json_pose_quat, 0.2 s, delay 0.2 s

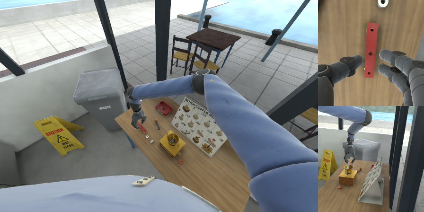R 579 331 74, 0 1 -100, -88 48 1, 29, tips 0 -26 176, 15 25 178, -15 25 178. Camera 132 22 947, 61 18 -77, 29 -96 0
{"arm": {"position": [0.579, 0.331, 0.074], "rotation": [0.001, -0.509, 0.861, 0.006], "gripper": 0.029, "thumb": [0.000, -0.026, 0.176], "index": [0.015, 0.025, 0.178], "middle": [-0.015, 0.025, 0.178]}}

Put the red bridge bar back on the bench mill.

{"arm": {"position": [0.580, 0.333, 0.044], "rotation": [0.002, -0.509, 0.861, 0.006], "thumb": [0.000, -0.027, 0.176]}}
